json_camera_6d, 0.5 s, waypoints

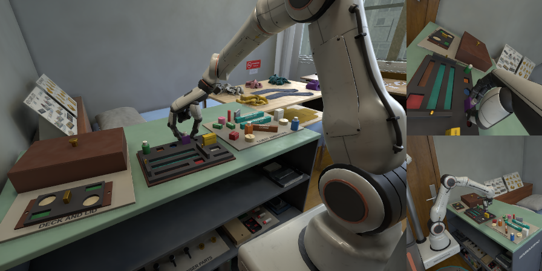R -69 -4 837, 1 90 44, -100 0 3, 26, tips 21 43 176, 34 91 178, 8 90 178, -14 61 80, -31 60 72. Base. Camera 419, -5 -90 -44
{"arm": {"position": [-0.069, -0.004, 0.837], "rotation": [-0.023, 0.437, -0.899, -1.000, 0.001, 0.026], "gripper": 0.026, "thumb": [0.021, 0.043, 0.176], "index": [0.034, 0.091, 0.178], "middle": [0.008, 0.090, 0.178], "ring": [-0.014, 0.061, 0.080], "little": [-0.031, 0.060, 0.072]}, "base": [0.000, 0.000, 0.000]}

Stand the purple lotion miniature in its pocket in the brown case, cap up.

{"arm": {"position": [-0.069, -0.002, 0.838], "rotation": [-0.023, 0.436, -0.900, -1.000, 0.000, 0.026], "gripper": 0.031, "thumb": [0.021, 0.040, 0.177], "index": [0.034, 0.094, 0.178], "middle": [0.008, 0.092, 0.178], "ring": [-0.015, 0.061, 0.080], "little": [-0.030, 0.059, 0.073]}, "base": [0.000, 0.000, 0.000]}
